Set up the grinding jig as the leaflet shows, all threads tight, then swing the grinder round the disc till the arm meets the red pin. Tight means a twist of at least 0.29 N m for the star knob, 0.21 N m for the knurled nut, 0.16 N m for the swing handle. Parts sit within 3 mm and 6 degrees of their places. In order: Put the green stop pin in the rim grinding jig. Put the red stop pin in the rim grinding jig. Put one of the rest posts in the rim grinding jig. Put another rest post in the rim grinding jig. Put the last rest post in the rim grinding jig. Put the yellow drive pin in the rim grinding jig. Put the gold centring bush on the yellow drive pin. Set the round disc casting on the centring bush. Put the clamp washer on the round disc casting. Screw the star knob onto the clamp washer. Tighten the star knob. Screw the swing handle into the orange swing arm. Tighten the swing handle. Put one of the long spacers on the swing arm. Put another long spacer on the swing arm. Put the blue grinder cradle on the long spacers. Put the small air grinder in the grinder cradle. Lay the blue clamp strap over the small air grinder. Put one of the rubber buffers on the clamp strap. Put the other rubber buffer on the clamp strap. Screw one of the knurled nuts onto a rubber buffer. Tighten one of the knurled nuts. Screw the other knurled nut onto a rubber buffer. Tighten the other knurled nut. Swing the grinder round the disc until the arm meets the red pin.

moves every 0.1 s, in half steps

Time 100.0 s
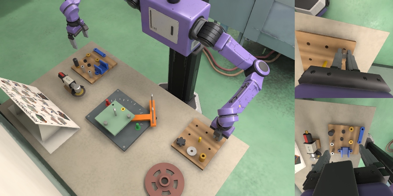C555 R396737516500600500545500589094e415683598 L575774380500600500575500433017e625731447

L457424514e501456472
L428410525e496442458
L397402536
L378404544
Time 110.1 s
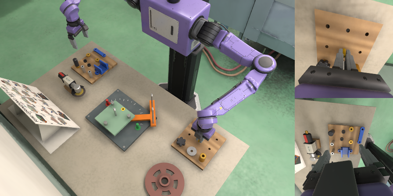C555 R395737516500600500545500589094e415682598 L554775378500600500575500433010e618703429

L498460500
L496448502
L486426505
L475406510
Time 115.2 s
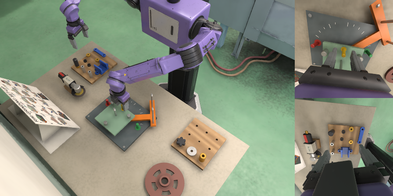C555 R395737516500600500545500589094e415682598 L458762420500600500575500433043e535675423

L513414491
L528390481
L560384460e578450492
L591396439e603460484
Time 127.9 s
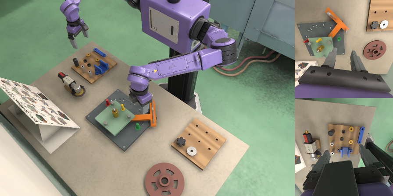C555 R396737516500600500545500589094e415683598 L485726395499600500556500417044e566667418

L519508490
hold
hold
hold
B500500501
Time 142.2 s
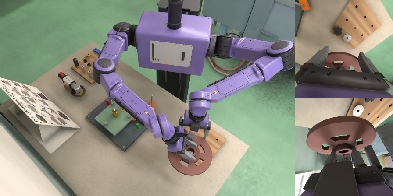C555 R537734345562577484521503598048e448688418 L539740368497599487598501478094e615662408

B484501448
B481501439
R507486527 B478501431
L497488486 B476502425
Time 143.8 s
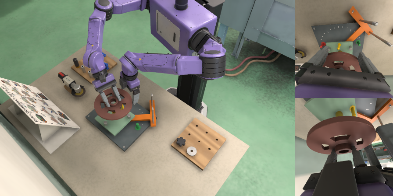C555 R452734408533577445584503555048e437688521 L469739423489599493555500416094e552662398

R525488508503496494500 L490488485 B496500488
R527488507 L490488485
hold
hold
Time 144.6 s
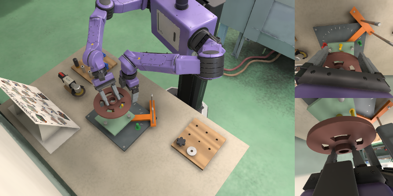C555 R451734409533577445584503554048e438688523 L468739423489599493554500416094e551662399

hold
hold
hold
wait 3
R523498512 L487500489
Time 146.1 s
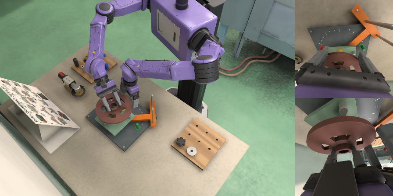C555 R451747409533577445584503555048e438694522 L468753424489599494554501416094e547666397

R523524512 L489526489
R523516512 L489518489
R523508514 L487510489
R523506514 L487506489
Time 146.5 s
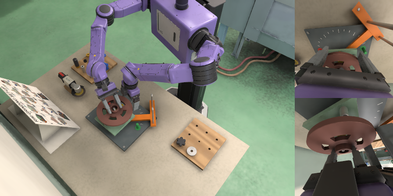C555 R451752409533577445584503555048e438697522 L468757423488599494555501416094e545668397

R523506512 L489506489
R523508512 L489508489
R523508512 L487508489
R523504512 L487506489
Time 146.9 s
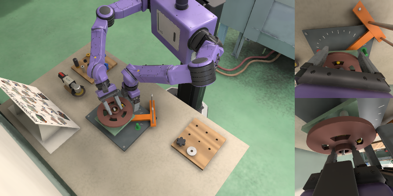C555 R451756409533577445584503555048e438699522 L468761424489599494555501416094e544669397

R523502512 L487502489
R521500510 L487498487
R519498510 L485496487
R517500508 L483496486
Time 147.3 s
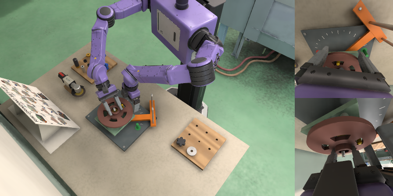C555 R451757409534576445584502555048e438700522 L468762424489599493555500416094e543669397

R517502508 L481498486
R517502508
hold
R517502508
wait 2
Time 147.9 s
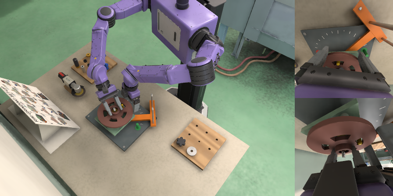C555 R451757409534576445584502555048e438701521 L468762424488599493555500416094e542670397

R513502505504496496511 L487498489
R508502501 L491498493
R504502500 L500498498e510502497
R494496497 L509496505
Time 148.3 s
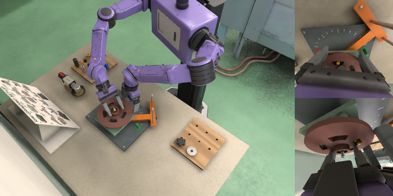C555 R451757409536577447583500556060e438701521 L468762423486599491555500417094e543669397

R494478497 L511478507
R492456503 L508452503
R482446538504498504500 L512418497500502500500e540472502
R461448578511496507500 L521392486500504498500e560472500
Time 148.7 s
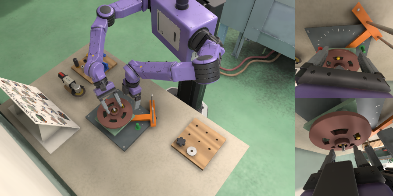C555 R449751411536578448582500557059e438698522 L469753423485598491555501417094e547667397

R441460616517494512500 L545384465502510496500e590482491
R431468637519492514500 L569388445502514496500e615500487
R426476648521490514500 L593410425503520494500e635528479
R426480650521490514500 L612434413503522492500e643558478
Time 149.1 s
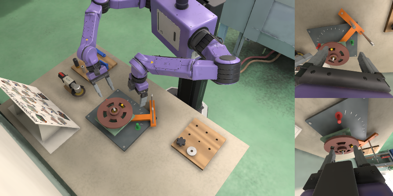C555 R438746434531585458580501560059e431689537 L481735414486599493548501412094e565666395

R424482652521490514500 L623464404505524489500e639582482
R422484652522490516500 L627486401503526490500e630606489
R420486652522490516500 L627506401503526490500e618626499
R420488652524490516500 L627520401503528490500e603646508
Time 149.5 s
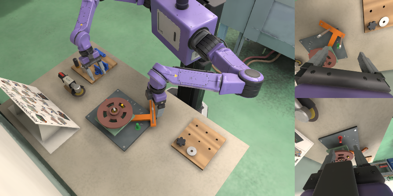C555 R425743459525592469577501564059e428682555 L502732398490599497535501406094e588683392

R423488654524490516500 L625534401503526490500e588652518
R423488654522490516500 L623548402501526488500e571646531
R423486654522490518500 L619562404501524488500e562624542
R420488652522490518500 L616574408499524488500e555602549
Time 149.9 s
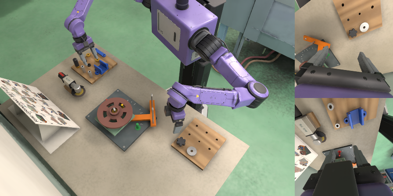C555 R414741481518596479573501568059e430678572 L519739383493600500522501402094e602708397

R420488652522492518500 L610588415499522490500e550592555
R420490652522492518500 L603602422499520490500e535590555
R422488650520492518500 L588618433499516492500e527578552
R426488644520490518500 L569624447499514492500
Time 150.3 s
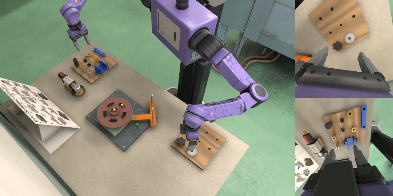C555 R399739510507599492570501572059e434676586 L538757368498600501509501400094e609724406

R436492623515492515500 L547614465
R449494595513494511500 L528594479
R466496564509496507500 L513564491
R480498538507498505500 L506540495500502498500
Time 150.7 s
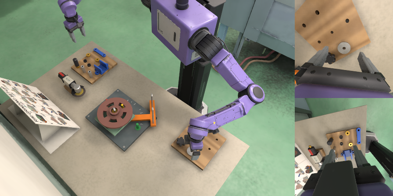C555 R392737524501600498567501574059e438676595 L542771365499600501506501400094e610732411

R490500519 L504520500
hold
hold
L500500500
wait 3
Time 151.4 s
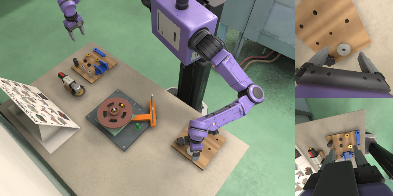C555 R390737527500600500567500574059e438676595 L543774365500600501505501400094e610733412

L500512500500500500468e497512506
L500526502e495520511
L500538502
L500538500
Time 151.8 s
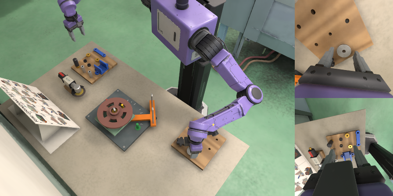C555 R390737527500600500567500574059e438676595 L543777365500600501505501400062e610735413

L500526500
hold
hold
hold
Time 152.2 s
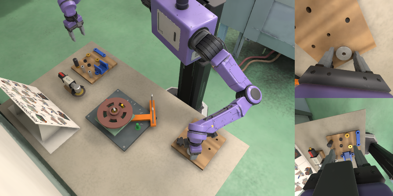C555 R390737527500600500567500574059e438676595 L543780365500600501505501400062e609737414

L500500500498500500460
L500500500500500500460
L500500500500500500460
L500500500500500500490
L500500500500500500490
L500500500500500500490
L500498500
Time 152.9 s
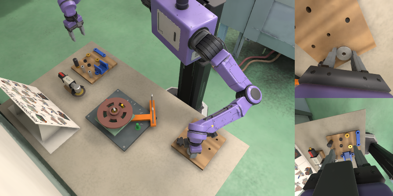C555 R390737527500600500567500574059e438676595 L543780365500600501505501400046e609737414

L500484500
L498464502e503486492
L492434505e504466480
L483408508e501450468
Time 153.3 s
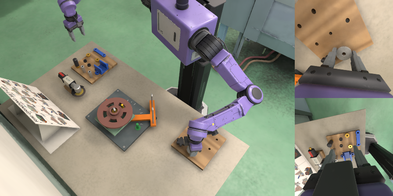C555 R390737527500600500567500574059e438676595 L542774365500600500505500400046e610735413

L464386518e495424450
L440376528e484408439
L416380540
L394392550
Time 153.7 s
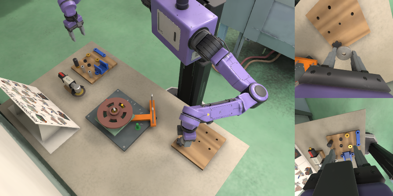C555 R390737527500600500567500574059e438676595 L532754370500600500505500400046e608721404

L381410558
L373424563
L366438565
L362450568
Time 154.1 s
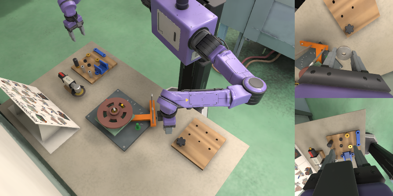C555 R390737527500600500567500574059e438676595 L511742380501600500505500400046e595696393

L358462570
L356470570
L354480570e360412506
L354486570e357434514
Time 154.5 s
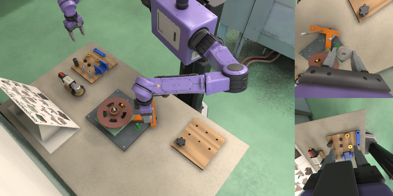C555 R390737527500600500567500574059e438676595 L490737390502600500505500400046e573674392

L354494572e353454522
L354500572e354466532
L358508570e357482538
L366514567e368496543
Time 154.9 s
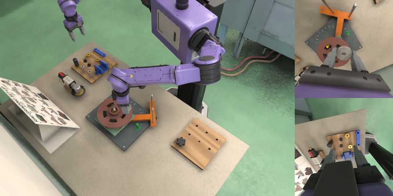C555 R390737527500600500567500574059e438676595 L463738404502600501505501400046e548667396

L389520555e391506539
L416522542e417512532
R502498500 L446520525
L471514513
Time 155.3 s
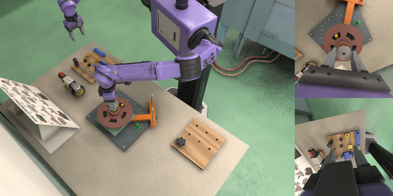C555 R390738527500600500567500574059e438676595 L450741411501600501505501400046e532669402

L488508505
L496502500
hold
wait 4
L502516500
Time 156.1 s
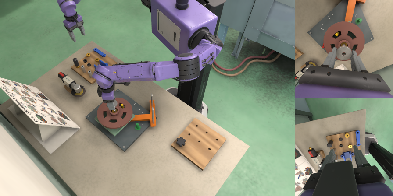C555 R390737527500600500567500574059e438676595 L449742411500600501506501400046e530669403

L502532500
L502548500
L502548500
L502538500
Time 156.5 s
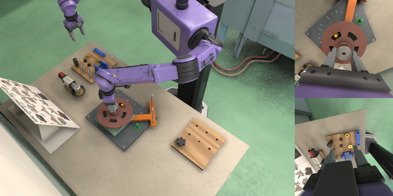C555 R390737527500600500567500574059e438676595 L449749411501600501506501400046e529671402

L502526500
L500522502
L500524502e497516494
L500522500
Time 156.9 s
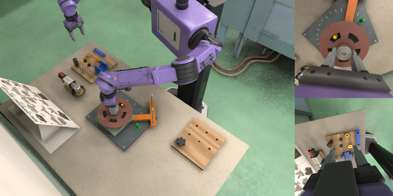C555 R390737527500600500567500574059e438676595 L449753411500600501506501400046e528673402

L500516500
hold
hold
hold
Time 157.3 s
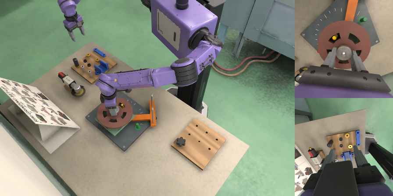C555 R390737527500600500567500574059e438676595 L449755411500600500506500400046e528675401

L500500500500500500511
hold
hold
hold
L502490500
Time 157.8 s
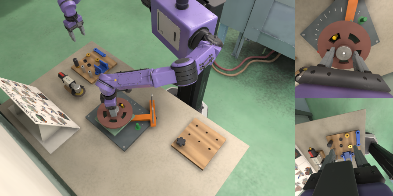C555 R390737527500600500567500574059e438676595 L449755411500600501506500400057e528675401

L502468500
L512438495
L529412487500498500500
L560400474500494500500e573456485
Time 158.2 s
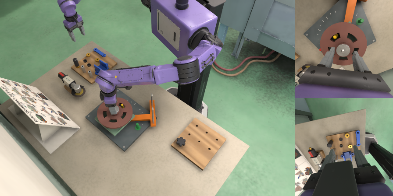C555 R390738527500600500567500574059e438676595 L451747410500600500506500400057e531671402

L592406459500490500500e604462474
L622426448500488500500e629476467
L639450440500488498500e643492466
L649472437500488498500e650514469
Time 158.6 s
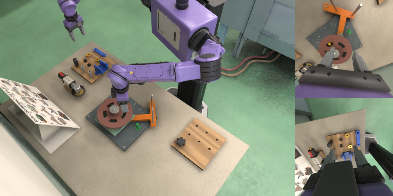C555 R390737527500600500567500574059e438676595 L468734402499600500512500401057e551666397

L650490435500486498500e652534473
L650508435502486498500e653558479
L651522437502486496500e647582486
L649540439502486496500e642612494
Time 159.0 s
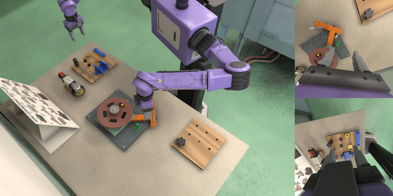C555 R390737527500600500567500574059e438676595 L493733392499600500519501402057e578674392

L643554442500486496500e631646503
L635570445500486498500
L627586447500488496500
L612604453500490496500e579672553
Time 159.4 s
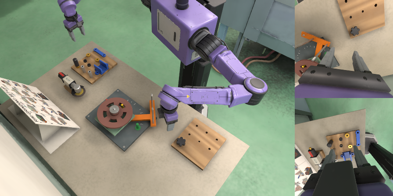C555 R390737527500600500567500574059e438676595 L516743382498600501527501404057e599702394

L595620461500492496500e560640560
L570618471500494496500e546606558
L547604483
L523578492
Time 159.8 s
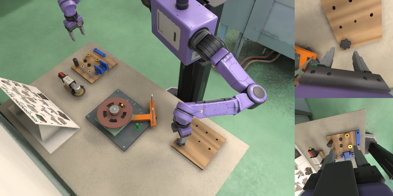C555 R391737527500600500567500574059e438676595 L529762376499600501530501405057e607723404

L512554497498498498500
L504530498
hold
hold
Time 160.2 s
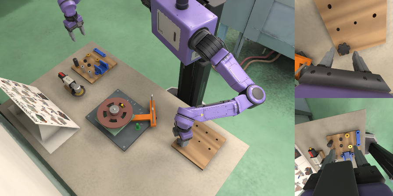C555 R390737527500600500567500574059e438676595 L531769376500600500531500405057e608726406

hold
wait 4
L500516500
L500532502e499518508
L500546502e497526512
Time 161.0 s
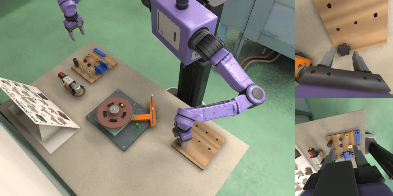C555 R390737527500600500567500574059e438676595 L530771376500600500531500405057e608727406

L500546500500502500500e497526512
L500534500
hold
hold
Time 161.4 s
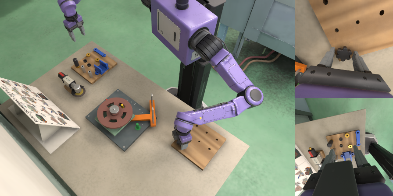C555 R390737527500600500567500574059e438676595 L530778376500600500530500405057e607731408

hold
hold
L500500500500500500460
L500500500500500500460
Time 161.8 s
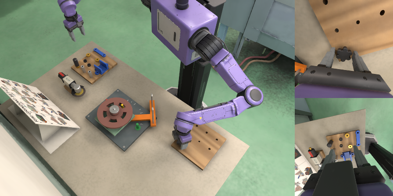C555 R390737527500600500567500574059e438676595 L530778376500600500530500405043e608731408

L500500500500500500460
L500500500500500500490
L500500500500500500490
L500500500500500500490
L500490500
L498472500500498500500
L490444505500492500500
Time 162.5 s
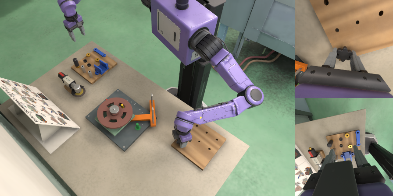C555 R390737527500600500567500574059e438676595 L530776376500600500531500405042e608730408

L475414510500480500500e488442463
L450392521500462500500e476404444
L421382532500442500500e453360428
L396382544500426500500
